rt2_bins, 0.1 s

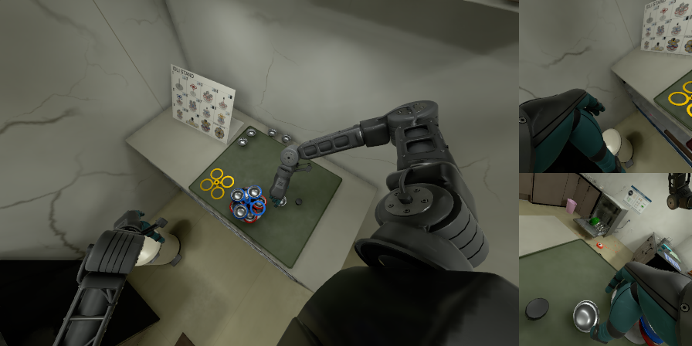R 299 -301 922, 0 1 -100, -25 97 1, 43, tips 15 7 124, 15 86 125, 6 43 74, -10 40 66. L 526 102 1107, 0 0 -100, -100 0 0, 96, tips 15 12 123, 21 -106 124, 4 -106 125, -13 -107 122. Base. Camera 201 -48 1673, 29 -35 -89, -76 -65 0

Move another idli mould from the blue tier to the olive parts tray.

0 133 135 135 129 128 128 141 128 128 128 128 128 128 128 128 128 128 128 128 128 128 128 128 128 128 0 128 128 128 128 128 128 128 128 128 128 128 128 128 128 128
